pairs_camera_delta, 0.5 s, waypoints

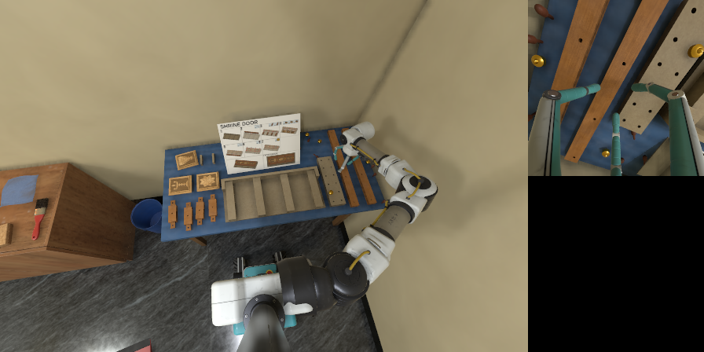R 429 -66 1248, -1 44 90, -100 8 -5, 70, tips 0 -42 200, 36 20 200, -36 21 200. Base. Camera 1155, -1 -43 -90

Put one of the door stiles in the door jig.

position x=+5 y=-6 z=+13 rotation rx=+0.4 ry=+0.1 rz=-1.9 grip=+1 thumb thumb_x=+0 thumb_y=+0 thumb_z=+0 index index_x=+0 index_y=+0 index_z=+0 middle middle_x=+0 middle_y=+0 middle_z=+0 | base forward=+0 left=+1 turn_left=+0.0
